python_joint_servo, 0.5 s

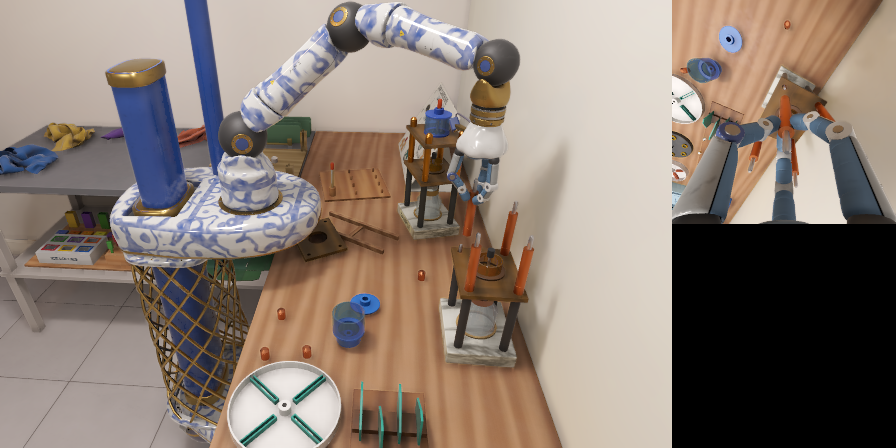R joints -12 43 -56 73 34 81 -38, 563 -177 326, -1 -1 -100, 100 -4 -1, 12, tips 0 -13 146, 15 8 146, -10 6 146. Torso joints 587. Base. Camera 368 -997 762, -8 84 -53, 100 9 -1
arm.servo_j([-0.213, 0.752, -0.971, 1.280, 0.599, 1.411, -0.670])
arm.gripper.move(0.012)
arm.move_thumb(0.000, -0.013, 0.146)
arm.move_index(0.015, 0.008, 0.146)
arm.move_middle(-0.010, 0.006, 0.146)
torso.move(0.587)
base.move(0.000, 0.000, 0.000)

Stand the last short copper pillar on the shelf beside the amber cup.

arm.servo_j([-0.201, 0.759, -0.966, 1.275, 0.604, 1.401, -0.676])
arm.gripper.move(0.000)
arm.move_thumb(0.000, 0.000, 0.139)
arm.move_index(-0.002, -0.003, 0.135)
arm.move_middle(0.007, -0.003, 0.135)
